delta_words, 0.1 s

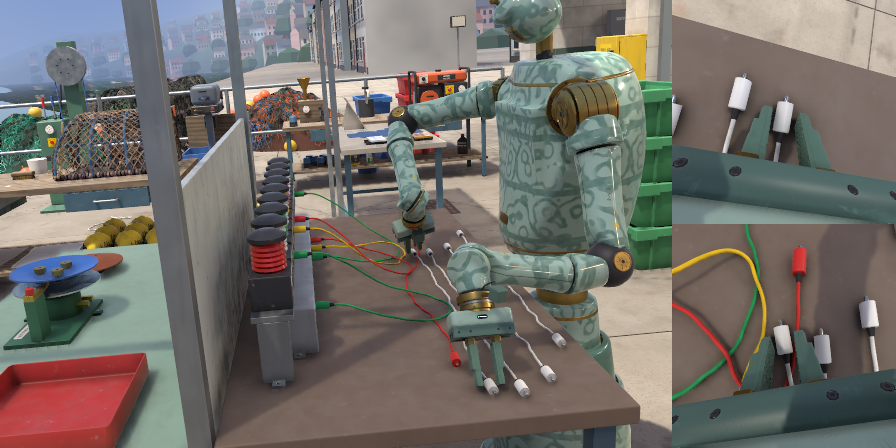R 186 563 1831, 3 81 59, 96 -18 20, 24. L 229 573 1042, 3 82 -57, -100 -1 -7, 27. Base. Camera 593, -2 25 97, 100 7 0

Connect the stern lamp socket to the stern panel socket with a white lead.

R down 8 near 1 tipaway 0 L right 1 down 4 tipaway 0 B500500500
